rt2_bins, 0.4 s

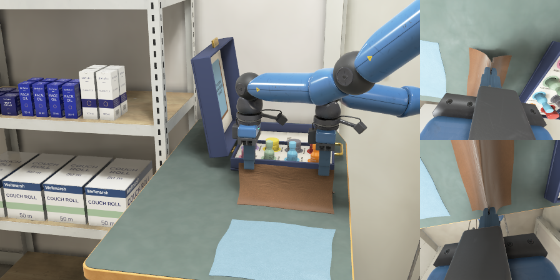R 367 -79 94, 0 0 -100, 0 -100 0, 3. L 572 -85 95, 0 0 -100, 0 -100 0, 3. Base. Camera 355 1296 661, 22 -92 -33, -97 -23 -2

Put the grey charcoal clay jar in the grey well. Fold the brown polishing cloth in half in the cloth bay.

0 128 128 137 128 128 128 242 128 128 137 128 128 128 242 128 128 128
